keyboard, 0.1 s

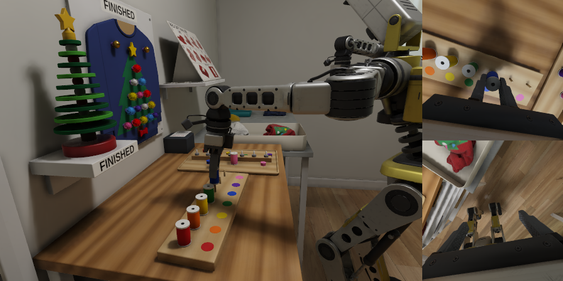R 595 111 1134, 0 100 0, 82 0 58, 110. L -5 268 631, -12 99 2, 20 0 98, 27. Base. Camera 356, -1 27 96, 100 5 0

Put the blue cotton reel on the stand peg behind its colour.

L> f5 x9
